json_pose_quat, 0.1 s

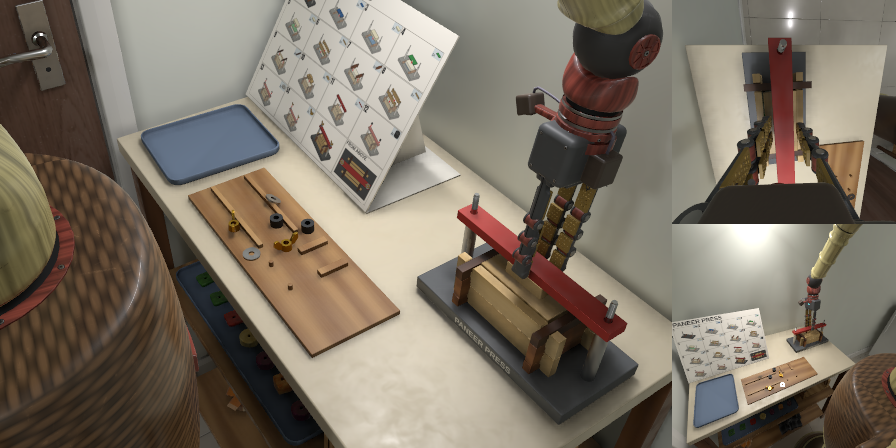R 626 -39 135, -13 -3 -99, -98 -15 14, 38. Camera 140 -510 732, 32 69 -66, 91 -42 0
{"arm": {"position": [0.626, -0.039, 0.135], "rotation": [0.054, 0.756, -0.651, -0.042], "gripper": 0.038}}

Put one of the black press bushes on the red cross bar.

{"arm": {"position": [0.630, -0.038, 0.162], "gripper": 0.030}}
